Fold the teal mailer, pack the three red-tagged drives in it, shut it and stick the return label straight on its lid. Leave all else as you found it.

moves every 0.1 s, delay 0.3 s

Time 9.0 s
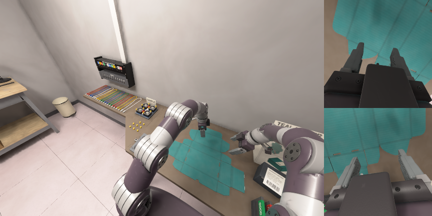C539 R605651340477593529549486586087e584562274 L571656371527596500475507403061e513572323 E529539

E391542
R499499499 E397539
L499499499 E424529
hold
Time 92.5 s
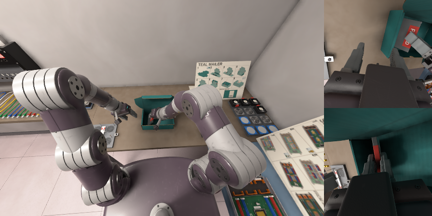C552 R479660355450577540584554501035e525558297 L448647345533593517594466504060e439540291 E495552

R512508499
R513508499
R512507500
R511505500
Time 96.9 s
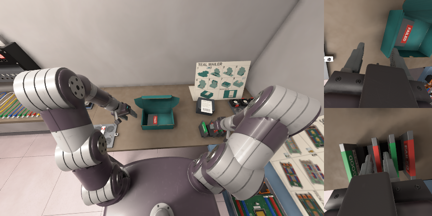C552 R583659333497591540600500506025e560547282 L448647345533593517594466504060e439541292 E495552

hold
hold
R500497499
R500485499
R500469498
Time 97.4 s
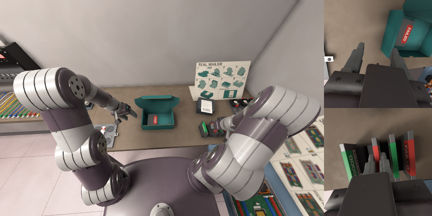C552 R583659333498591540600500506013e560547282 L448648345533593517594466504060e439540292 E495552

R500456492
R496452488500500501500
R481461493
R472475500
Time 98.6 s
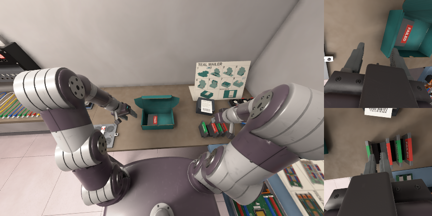C552 R575637331498591540600499506015e547534269 L448647345533593517594466504060e439541292 E495552

R511514501501501500500e514506513
R508511501
R504506500
R501501499500500500500
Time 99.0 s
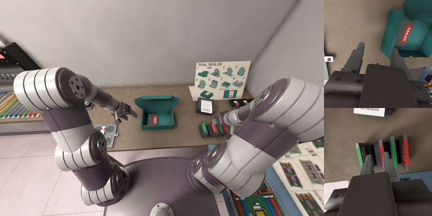C552 R581645332498591540600500506024e553537276 L448648345533593517594466504060e439540292 E495552

hold
hold
R500510498
R500521497
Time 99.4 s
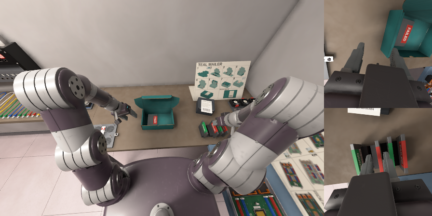C552 R583647332498591541600500505024e557539278 L448648345533593517594466504060e439541292 E495552

R501522497
R500518498
R500514499
R500511499
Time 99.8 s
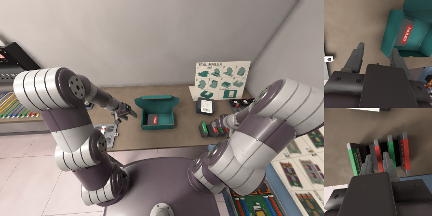C552 R583653332498591541600500505024e558541280 L448648345533593517594466504060e439541292 E495552

R500506498
hold
R500499499
R500499500500500500476
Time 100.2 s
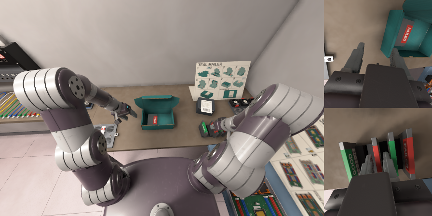C552 R583659332498591541600500505024e561546283 L448648345533593517594466504060e439541292 E495552

hold
hold
hold
hold
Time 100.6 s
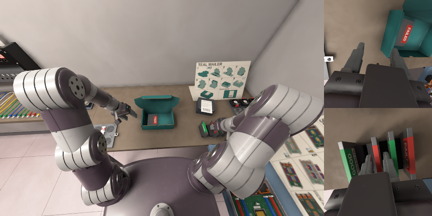C552 R583659332498591541600500505013e561546283 L448648345533593517594466504060e439541292 E495552

hold
R500497499
R500484499
R500469498
R500457492
R496452487
R481459492
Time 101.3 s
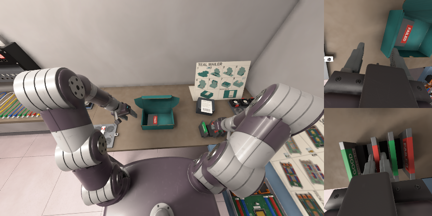C552 R583656331498591541600500505013e560545282 L448648345533593517594466504060e439541292 E495552

R463473503
R452486514500500502500
R447495520500500505500
R445500522500500509500
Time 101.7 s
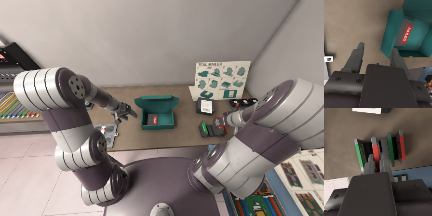C552 R580639329498591541600500505013e550535271 L448648345533593517594466504060e439541292 E495552

R444501522500500512500
R443500522500500514500
R442500521500500514500
R442500519500500514500
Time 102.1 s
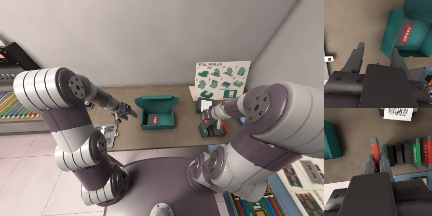C552 R559636336494591540600505504013e545533269 L448648345533593517594466504060e439540292 E495552

R442502516500500514500
R441504513500500514500
R440505509500501514500
R440507506500501514500
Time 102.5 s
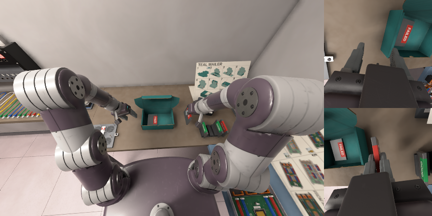C552 R533637347475588540597525503013e543535279 L448648345533593517594466504060e439540292 E495552

R442510505500500514500e486514519
R444515505500500513500
R448519505500500511500
R455522504500500507500
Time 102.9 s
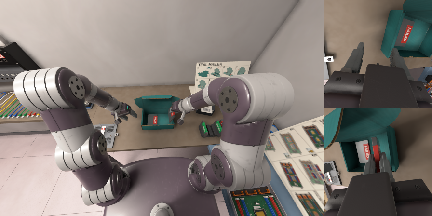C552 R511640351462583540591541502013e539539284 L448648345533593517594466504060e439540292 E495552

R464522503
R476520502
R486517500
R492514499
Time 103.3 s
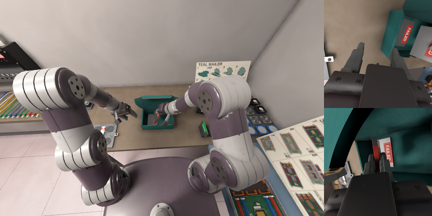C552 R489648354450577540585553501013e531547292 L448647345533593517594466504060e439540291 E495552

R496512498
R498507498
R499502499
hold
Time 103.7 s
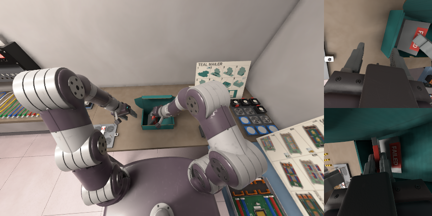C552 R482655355450577540584554502013e527554296 L448647345533593517594466504060e439540292 E495552

hold
R499498499500500500513
R498497499500500500523
R501500499
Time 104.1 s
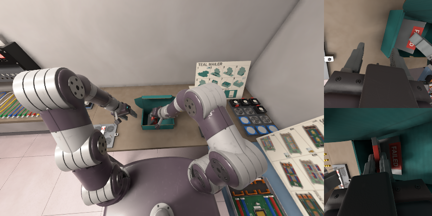C552 R481657355450577540584554502013e526556297 L448647345533593517594466504060e439540292 E495552

R505504499
R510507499
R512508500
R513508500
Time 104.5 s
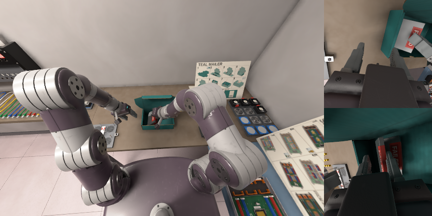C552 R481658355450577540584554502036e526556296 L448647345533593517594466504060e439540292 E495552

R512507499
R511505499
R510503499
R510502500
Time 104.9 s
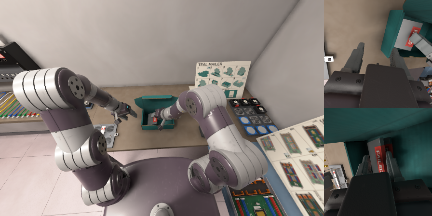C552 R486661355450577540584554502036e528558298 L448647345533593517594466504060e439540292 E495552

R511499499
R513488496
R516475493
R526467490e516470484 Le500500501
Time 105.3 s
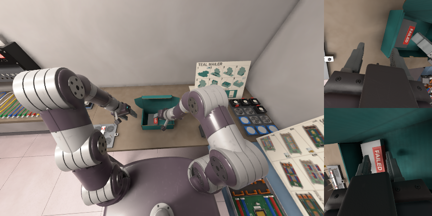C552 R490663355450577540584554502036e530559299 L448647345533593517594466504060e439540292 E495552

R538464489500500498496
R549469490500499494500
R557475492500499490497
R561482492500500488500
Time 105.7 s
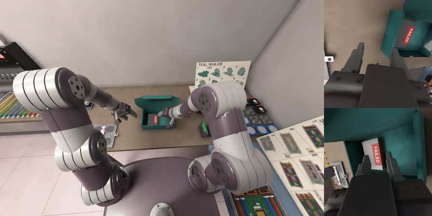C552 R499652352450577540584554502036e535551294 L448647345533593517594466504060e439541292 E495552

R563487490500500487497
R563492488500499487500
R563495486500499487500
R563498484500500487500
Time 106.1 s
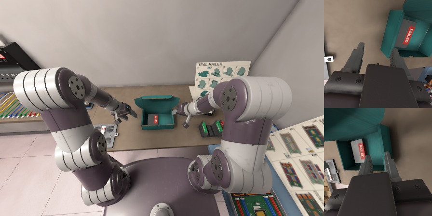C552 R523643348460582540591542503026e543540285 L448648345533593517594466504060e439541292 E495552

R563500482500500487500
R563502481500500487500
R564502482500500487497
R564503484500500487500
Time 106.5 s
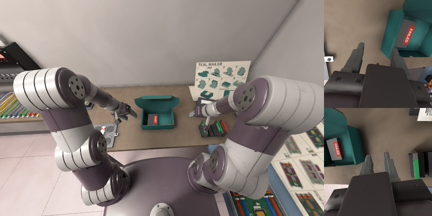C552 R549641342475588540596526504026e547537278 L448647345533593517594466504060e439541292 E495552

R562505486500500487500
R556507489500500489500
R547508493500500492500
R536508496
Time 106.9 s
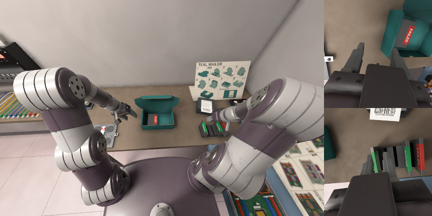C552 R579642334491591541600507505023e554538277 L448647345533593517594466504060e439541292 E495552

R527506498
R520505499
R515504499e512503506
R509502499e507501504
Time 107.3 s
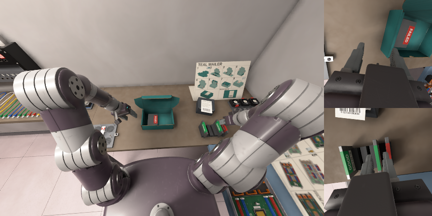C552 R594645332497591541600501505023e560540279 L448647345533593517594466504060e439541292 E495552

Re502500502
hold
hold
hold
